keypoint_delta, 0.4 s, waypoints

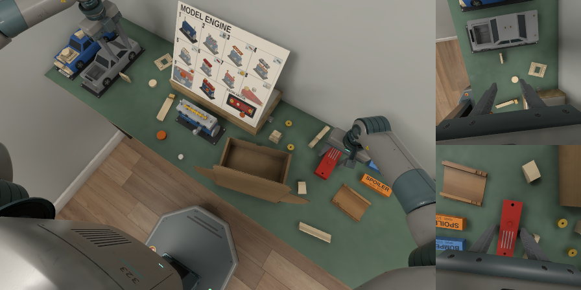R 370 834 245, 0 100 0, -81 0 58, 68. L -414 656 630, 0 100 0, 57 0 82, 64. Base. Camera 1698, -6 94 35, 100 7 0

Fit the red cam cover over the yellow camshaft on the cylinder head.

R500502500467500523532500476 L500500500500500499500500499 B500500500
